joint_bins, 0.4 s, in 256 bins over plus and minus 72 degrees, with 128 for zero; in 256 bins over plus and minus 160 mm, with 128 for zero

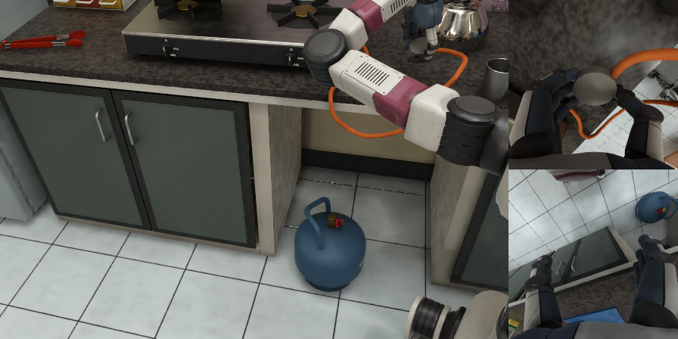R joints 170 6 82 108 -49 -76 4, 456 69 932, 0 0 -100, 0 100 0, 126, tips 0 -75 145, 23 74 147, 0 74 147, -23 74 147. L joints 121 78 121 105 -92 -104 73, 619 470 907, 23 2 -97, -66 -73 -17, 56, tips 0 40 145, 23 -29 147, 0 -35 147, -23 -25 147. Torso joints 20. Camera -555 130 1527, 59 46 -66, 58 -81 -6

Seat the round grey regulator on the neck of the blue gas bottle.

128 128 128 128 128 128 128 255 128 128 128 128 128 128 128 128 128 128 128 128 129 138 127 138 140 126 106 84 128 128 128 128 128 128 128 128 128 128 128 128 128
